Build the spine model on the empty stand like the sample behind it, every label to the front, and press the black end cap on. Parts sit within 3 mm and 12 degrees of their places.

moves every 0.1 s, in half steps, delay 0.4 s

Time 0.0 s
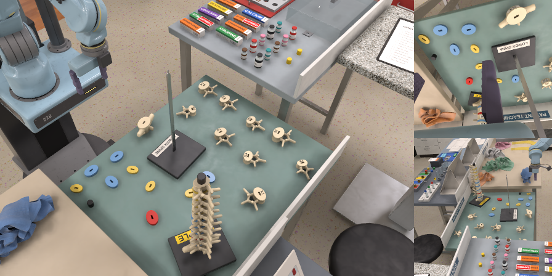C550 R435670445501600500565500576072e374573473

hold
B500505502
B500517506
B500532511
B501544516
B501550518
B501551518
B502533516
B501512512
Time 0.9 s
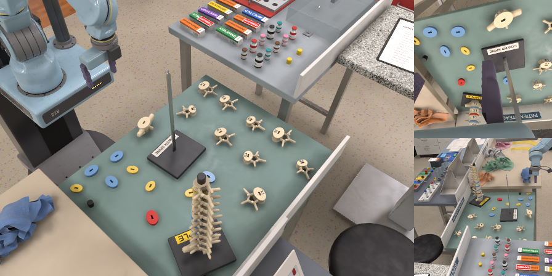C550 R444670457501600500563500578072e382573483

B500498506
hold
hold
hold
hold
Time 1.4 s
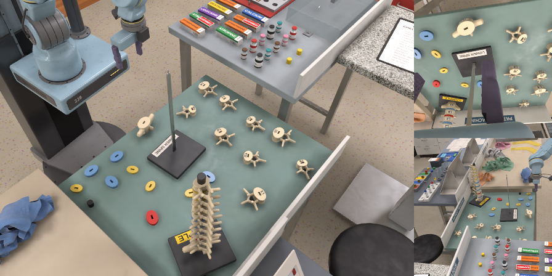C550 R455670473501600500559500581072e393573495

hold
R500504500
R500516500e500516500
R500532500e498534501
R500544500e500544500
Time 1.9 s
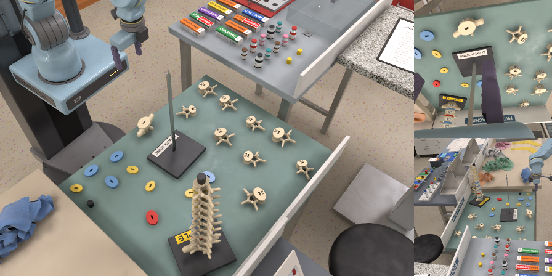C550 R456670473501600500559500581072e392573495

R500552500e505544496
R500548500e503542497
R500544500e502542499
R500542500e500542500
R500540500e500542500
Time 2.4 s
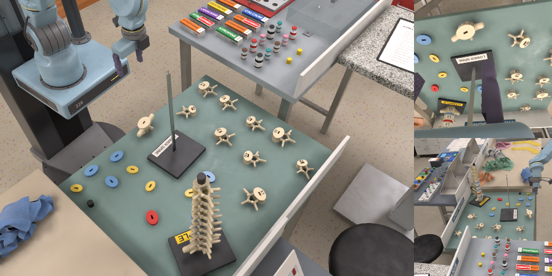C550 R456680473501600500559500581072e393581494

R500538500e498540501
R500538500e498540501
R500532500e495540504
R500520500e494532505
hold
